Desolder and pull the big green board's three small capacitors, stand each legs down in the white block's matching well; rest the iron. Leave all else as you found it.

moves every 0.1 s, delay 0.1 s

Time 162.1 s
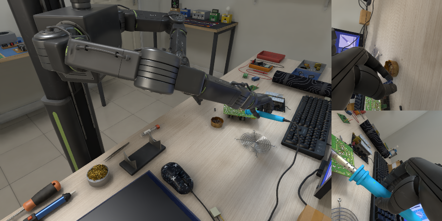C535 R587611402546589503569462562015t513523604i518551606m504551606r490551603l477547592e492548355 L534620437544589514470500595000t513471604i513453606m505463556r492466551l482466545e508555524

R496498494 B502516491
R497499494500497500500 B501516491
R496499493 B501517491
R496499493500497500500 B502517491
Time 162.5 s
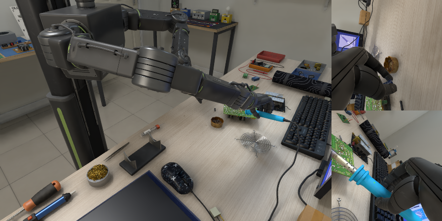C535 R587611402547588504568462562015t513523604i518551606m504551606r490551603l477547592e490547359 L536620441545589513472500596000t513471604i513453606m505463556r492465551l482466545e513555529

R496499493 B502517490
R497500493500497500500 B502517490
R496499493 B502518490
R496498493500497500500 B502518491
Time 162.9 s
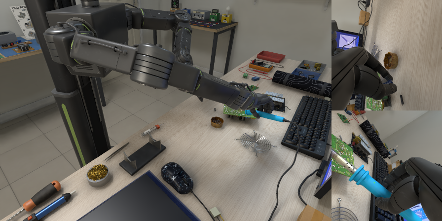C535 R587611402547588504569461562015t513523604i518551606m504551606r490551603l477547592e489547361 L537620444545589512475500597000t513471604i513453606m505463556r492466551l482466545e516555532

R496499493500497500500 B501518490
R496499492500497500500 B501517490
R496499492500497500500 B502518490
R496499492 B502518490
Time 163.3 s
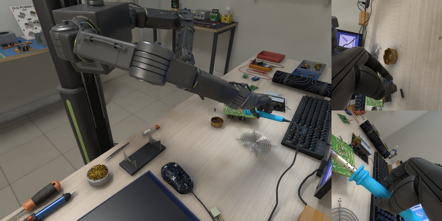C535 R587611402546588504568462562015t513523604i518551606m504551606r490551603l477547592e488547365 L539620448545589511478500597000t513471604i513453606m505463556r492466551l482466545e521555536

R497499493500497500500 B502518490
R496499493 L499499501 B502518490
R496499493500497500500 B502518490
R496499493500497500500 B502518490
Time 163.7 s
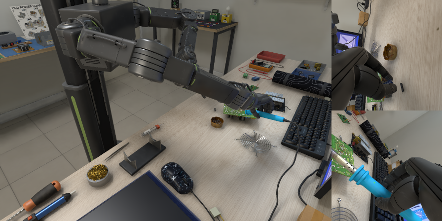C535 R587611402547588504569461562015t513523604i518551606m504551606r490551603l477547592e487547371 L542620452546589509481500598000t513471604i513453606m505463556r492466551l482466545e527555541

R496499493500497500500 B502518490
R496499493 B502518490
R496499493500498500500 B501517490
R496499493500497500500 B501517490
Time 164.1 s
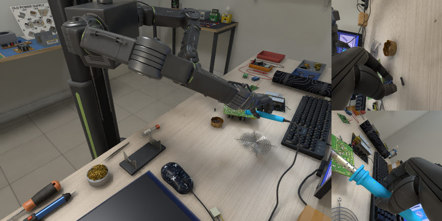C535 R587611402546588504568462562015t513523604i518551606m504551606r490551603l477547592e486547374 L544620455546589508484500599000t513471604i513453606m505463556r492465551l482466545e531555544

R496498493 B502517491
R496499493500497500500 B502518491
R497499493500497500500 B502517490
R497499493 B502517490
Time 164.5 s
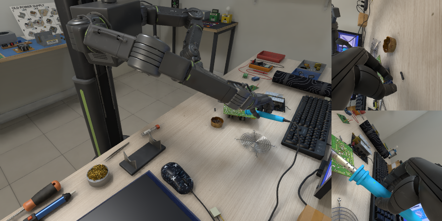C535 R587611402546588504569461562015t513523604i518551606m504551606r490551603l477547592e486547378 L546620458546589507486500599000t513471604i513453606m505463556r492466551l482466545e536555548

R496499493500497500500 B502517491
R496499493 B501517491
R496499495500497500500 B501516491
R496498494 B502516491
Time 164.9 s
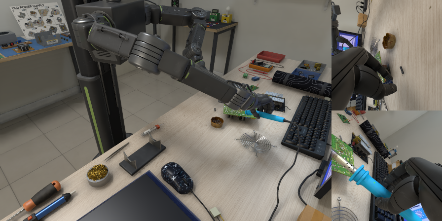C535 R587611402546589504568461562015t513523604i518551606m504551606r490551603l477547592e486547383 L549620462546589505489500599000t513471604i513453606m505463556r492466551l482466545e541555552

R496499494500498500500t500514496i500491497r500498499 B502515491
R497499494500498500500 B502515491
R497499494500497500500 B501515492
R497499494 B501515492
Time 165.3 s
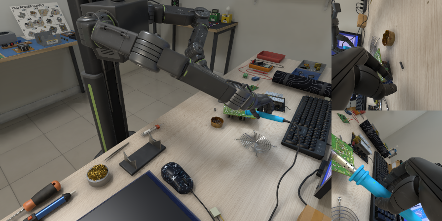C535 R587611402546589504569461562015t513523604i518551606m504551605r490551602l477547592e485547388 L551620465546589504492499600000t513471604i513453606m505463556r492466551l482466545e546555555

R497499495499498500500 B501514492
R496499495499498500500 B502514492
R497499494500498500500 B502514493
R497499494500498500500 B501513493
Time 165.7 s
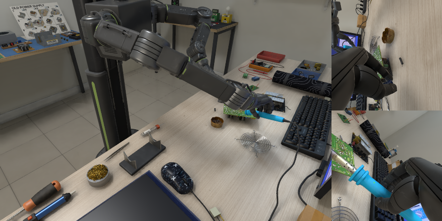C535 R587611402546589503569462562015t513523604i518551606m504551605r490551602l477547592e486547392 L553620468546589503495500600000t513471604i513453606m505463556r492466551l482466545e551555558

R497499495500498500500 B501512493
R496498496500498499500 B501512493
R496498495500498499500 B501512493
R497499496 B501512494
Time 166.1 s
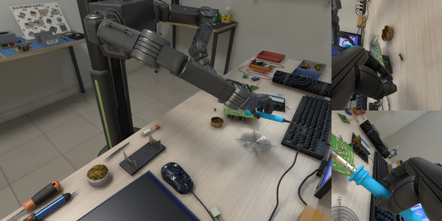C535 R587611402546589504568462562015t513523604i518551606m504551605r490551602l477547592e486548395 L555620470546589502496500600000t513471604i513453606m505463556r492466551l482466545e553555560

R497499496500498500500 B501511494
R498499497 B501510494
R497499497 B501509495
R497499497500499500500 B501509495
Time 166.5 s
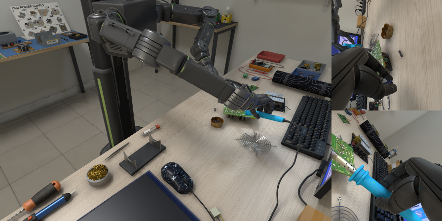C535 R587611402547588504568461562015t513523604i518551606m504551605r490551602l477547592e486549398 L557620472546589501498500600000t513471604i513453606m505463556r492466551l482466545e557555562

R497499497 B501509495
R498499497500498500500 B501509495
R498498498 B501508496
R498499498 B501507496
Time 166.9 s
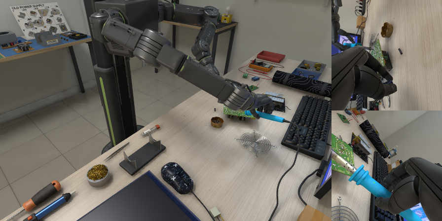C535 R587611401547588504568461562015t513523604i518551606m504551605r490551602l477547592e487549402 L559620473547589500500500600000t513471604i513453606m505463556r492466551l482466545e560555564

R497499498500499500500 B500506497
Lt500494499r500500499 B500506497
R497498498499499500500 B500505497
B501504497
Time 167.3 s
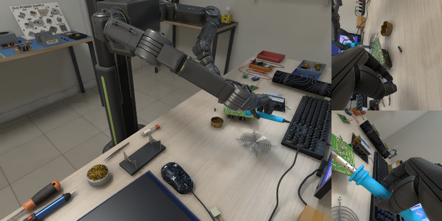C535 R586611402546588504568461562015t513523604i518551606m504551605r490551602l477547592e487550404 L559620474547589500501500600001t512471605i513453605m505463556r492466550l482466545e562555565

R499499499 B501504498
R499499499500499500500 B500504498
B500503498
B500502499
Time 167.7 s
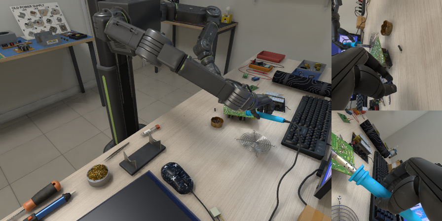C535 R587611401546589504568462562015t513523604i518551606m504551605r490551602l477547592e488550405 L560620475546589500501499600001t512471605i513453605m505463556r492466550l482466545e563555565

R498498500
B500501499
hold
hold
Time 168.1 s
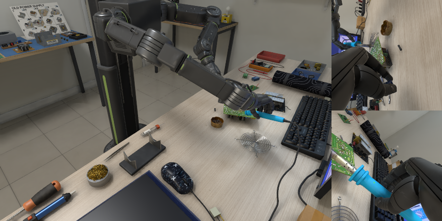C535 R586611401546589504568462562015t513523604i518551606m504551605r490551602l477547592e488550405 L560620475547589500502500600001t512471605i513453605m505463556r492466550l482466545e563555566

Lt502493498
hold
hold
L500502501500500503500
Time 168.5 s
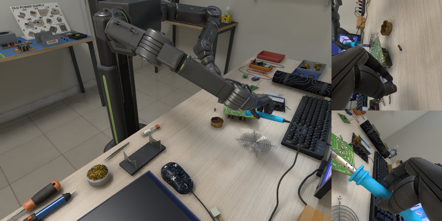C535 R586611401546589504568462562015t513523604i518551606m504551605r490551602l477547592e488550405 L560620475547589500502500600000t512471605i513453605m505463556r492466550l482466545e564555565

L501505501500500508500
L502509501500500514500
L502512501500500519500
L503514500500500522500
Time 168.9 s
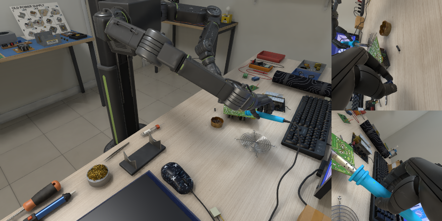C535 R586611401546589504568462562015t513523604i518551606m504551605r490551602l477547592e488550405 L561622475538592500502499600000t512471605i513453606m505463556r492466550l482466545e563554566

L503515500500500524500
L504515500500500524500
L504516500500500524500
L504515500500500523500
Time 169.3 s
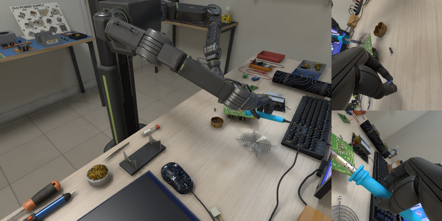C535 R586611401546589504568462562015t513523604i518551606m504551605r490551602l477547592e488550405 L561628475513599500503499600000t512471605i513453606m505463556r492466550l482466545e564552565

L504514500500500521500
L504513500500499519500
L503512500500499517500
L502511500500499515500
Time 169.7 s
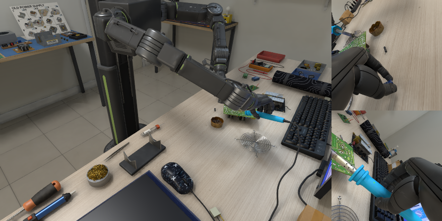C535 R586611401546589504568462562015t513523604i518551606m504551605r490551602l477547592e488550405 L562633475490600501502499600000t512471605i513453606m505463556r492466550l482466545e564553563

L500510500499500513500e497523498
L500508500499500511500
L499506500499500509500t501495499i501505499
Lt500498500i500502500
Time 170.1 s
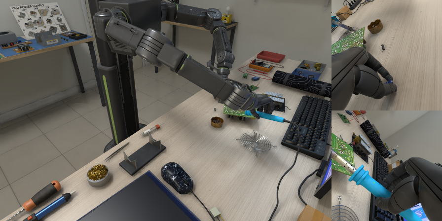C535 R586611401546589504568462562015t513523604i518551606m504551605r490551602l477547592e488550405 L562636475477597501502500600000t512471605i513453606m505463556r492466550l482466545e563558563

Ri499490496r500499500 Lt500501500i500499500
hold
Lt501503500i500498499
Lt501504500i500498499
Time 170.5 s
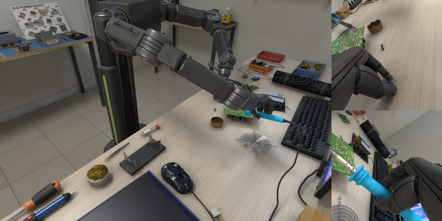C535 R586611401546589504568462562015t513523604i518551605m504551605r490551603l477547592e488550405 L562636475472596500502501600001t512471605i513451606m505463556r492466550l482466545e563561563

Lt500506500i499496500
Lt500506500
Lt500507500
Li500499500
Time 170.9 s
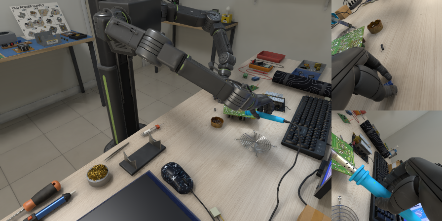C535 R586611401546589504568462562015t513523604i518551605m504551605r490551603l477547592e488550405 L562637475472596500502501600005t512474604i513448606m505463556r492466550l482466545e563561563

Lt500505501
hold
L499500501
hold
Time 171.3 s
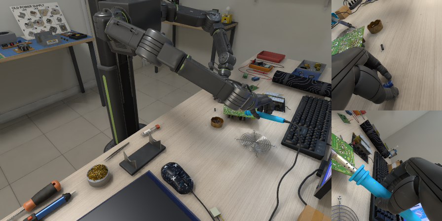C535 R586611401546589504568462562015t513523604i518551605m504551605r490551603l477547592e488550405 L562636475472596500502501600009t513478605i513447606m505463556r492466550l482466545e563561563

Lt500502501
hold
hold
L499501501500500496500
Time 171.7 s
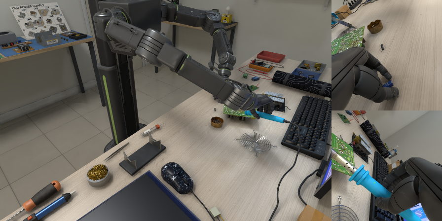C535 R586611401546589504568462562015t513523604i518551605m504551605r490551603l477547592e488550405 L562636475472596500502500600009t513477605i513447606m505463556r492466550l482466545e563560563

L498501501500500492500
L497501501500500486500t499502500
L496501501500500481500e504475492
L495501502500500478500e503478493
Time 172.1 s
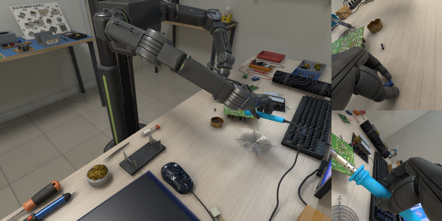C535 R586611401546589504568462562015t513523604i518551605m504551605r490551603l477547592e488550405 L562636475479598500502500600009t514477605i513447606m505463556r492466550l482466545e563558562

L494501502499501477500t497502500e501491499
L493501501499501476500e499507505
L494501501498501475500t500499500
L495502501498500475500t500498500
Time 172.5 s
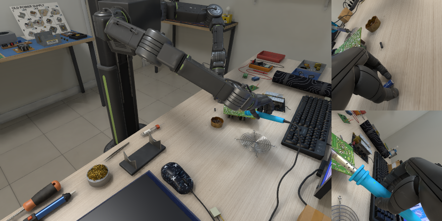C535 R586611401546589504568462562015t513523604i518551605m504551605r490551603l477547592e488550405 L561636475507600501503499600011t512479605i513447605m505463556r492466550l482466545e564555563

L495502500498500475500t501498500i500501500
L496502500499500475500t501498500
L497503500499500475500
L497503500499499475500t501498500
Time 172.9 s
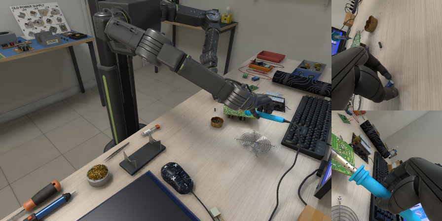C535 R586611401546589504568462562015t513523604i518551605m504551605r490551603l477547592e488550405 L561636475530595499503500600009t512477605i513447605m505463556r492466550l482466545e563561565

L496503500499499475500
L496503500499500475500e494521491
L496503500499500475500e494520488
L497504500499500475500i500499500e494519488
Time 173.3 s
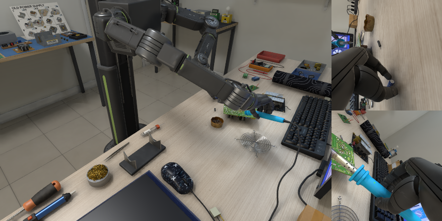C535 R586611401546589504568462562015t513523604i518551605m504551605r490551603l477547592e488550405 L561637475554584499502500600007t512476605i513448605m505463556r492466550l482466545e561568564

L497503501499500476500e494519488
L497503501499500480500
L497502501499500484500t502500499
L498501500499500490500
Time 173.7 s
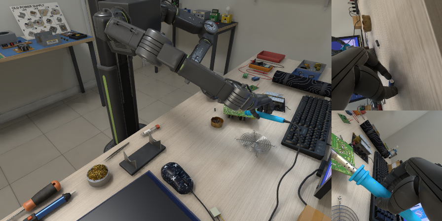C535 R586611401546589504568462562015t513523604i518551605m504551605r490551603l477547592e488550405 L560637475574567498502500600007t512475605i513447605m505463556r492466550l482466545e559574560

hold
L499500500t501501500
L499500500500500499500t501500500m500500506r500501506l501501505
Lt501496499i501504499m500500505r500500504l501501504
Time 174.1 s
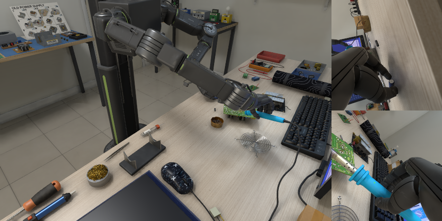C535 R586611401546589504568462562015t513523604i518551605m504551605r490551603l477547592e488550405 L560637475580561498502500600007t513476604i513447605m505463556r492466550l482466545e558576559

Lm500500502r500500502l501500502
Lm500500498r500499498l500500499
Ri499491497r500498499 L500500501500499500500t500498500l500500498
L501500501500497500500m500500498r500500498l500500498
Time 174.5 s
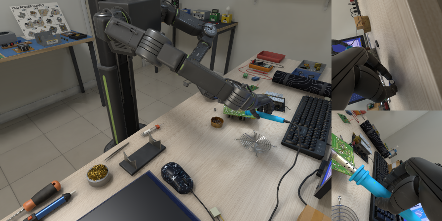C535 R586611401546589504568462562015t513523604i518551605m504551605r490551603l477547592e488550405 L560637475580560498502500600003t513472603i513450605m505463559r492466553l482467548e558576559

L502500501500496500500
L502501500500496500500r500500499
Lt500499500
Li500501500
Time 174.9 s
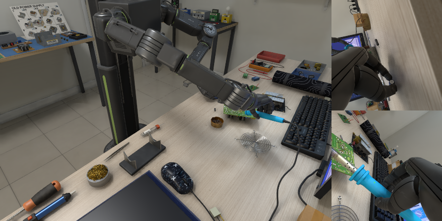C535 R586611401546589504568462562015t513523604i517551605m504551605r489550602l477547592e488550405 L561637475580560501499500600002t513472604i514451604m505463558r492466551l482467546e558577558

hold
Li500501500
Lt500498500i500502500
Lm500500499
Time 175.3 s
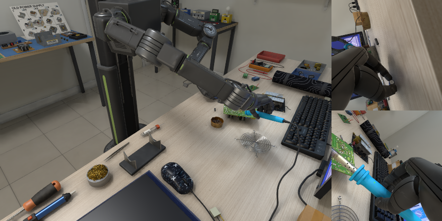C535 R586611401546589504568462562015t513523604i517551605m504551605r489550602l477547592e488550405 L561637475580560502498500600002t513472604i513451604m505463558r492466551l482467546e558577558

Lt500497499i500503499
hold
Lt501497499i501503499r500499499
L501500502
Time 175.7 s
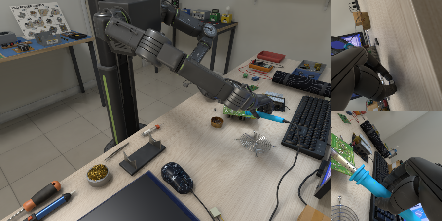C535 R586611401546589504568462562015t513523604i517551605m504551605r489550602l477547592e488550405 L561637475580560502498500600001t512471604i513452604m505463557r492466551l482467546e558577558

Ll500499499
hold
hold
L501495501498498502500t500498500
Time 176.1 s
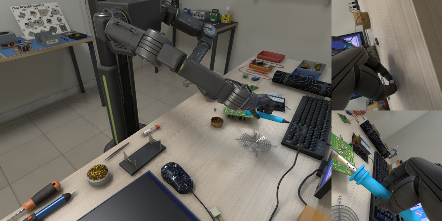C535 R586611401546589504568462562015t513523604i517551605m504551605r489550602l477547592e488550405 L561637475580560502498500600001t513471603i514451604m505463557r492465550l482466545e558577558

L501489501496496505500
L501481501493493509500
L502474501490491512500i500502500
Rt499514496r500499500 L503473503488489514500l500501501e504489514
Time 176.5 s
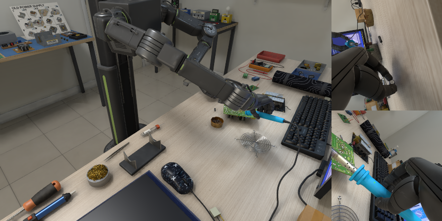C535 R587611401546589504568462562015t513523604i517551605m504551605r489550602l477547592e488550405 L561635475577564502494503600001t513471604i514452604m505463557r492465550l482466545e558577559

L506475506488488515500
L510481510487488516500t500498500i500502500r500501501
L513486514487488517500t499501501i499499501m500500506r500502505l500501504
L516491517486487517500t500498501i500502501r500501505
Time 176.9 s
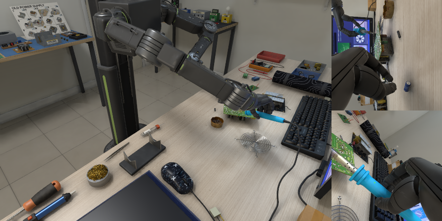C535 R586611401546589504568462562015t513523604i517551605m504551605r489551603l477547592e488550405 L562628476565576502481514597000t513469604i514454604m505463557r492465550l482467546e559573564

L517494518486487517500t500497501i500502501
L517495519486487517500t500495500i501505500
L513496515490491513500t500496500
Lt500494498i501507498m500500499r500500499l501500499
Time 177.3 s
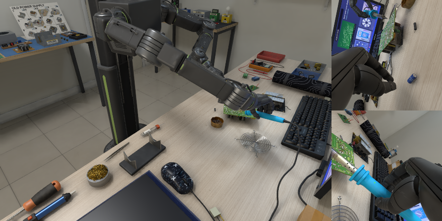C535 R586611401546589504568462562015t513523604i517551605m504551605r489551603l477547592e488550405 L568625482548588497462524589000t513466605i514456606m505463563r492466555l482467550e557572576

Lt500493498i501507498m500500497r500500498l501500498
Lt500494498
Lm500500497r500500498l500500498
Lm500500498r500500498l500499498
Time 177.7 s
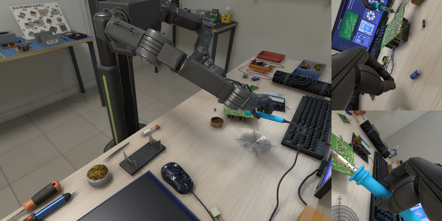C535 R586611401546589504568462562015t513523604i517551605m504551605r489551603l477547592e488550405 L569625484544590495458525587000t512466605i514457605m505463560r492466554l482467548e557571578

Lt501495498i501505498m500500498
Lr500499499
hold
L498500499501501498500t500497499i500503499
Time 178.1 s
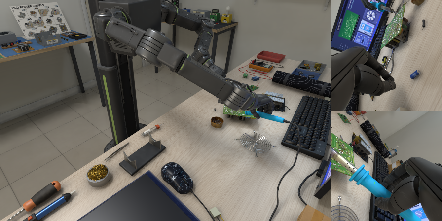C535 R586611401546589504568462562015t513523604i517551605m504551605r489551603l477547592e488550405 L569625484544590495458525587000t513466604i515457605m505463558r492466552l482466546e557571578

L497501498503503496500t500504500i499495501m500500502r500500502l500500501
L495503496506506492500t500511500i499488501m500500504
L493505494509510488500t500513500i499486500m500500504
L491507492511512485500t500510500r500500502l500500501
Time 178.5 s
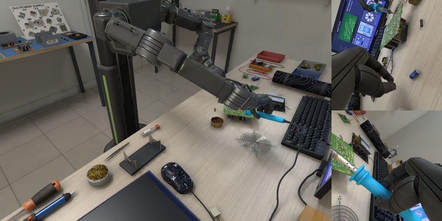C535 R586611401546589504568462562015t513523604i517551605m504551605r489551603l477547592e488550405 L568626483548588497463524590002t513472604i514450606m505464560r492465553l482466547e557572576

L490508492513513483500i499495499l500500501
L490508492513513482500t500501500l500500501
L490508493513513482500r500501501l500500501
L490508493513514483500l500500501e503501480
